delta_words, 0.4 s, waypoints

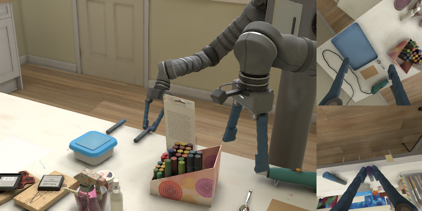R -23 737 1398, -28 79 -55, 89 0 -45, 16. L 207 467 776, 0 100 0, -36 0 93, 124. Camera 753, 1 42 91, 100 -2 0

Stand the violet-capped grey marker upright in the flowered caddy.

R left 8 up 150 near 38 tipaway 6 ccw 11 tipleft 10 close 16 L right 0
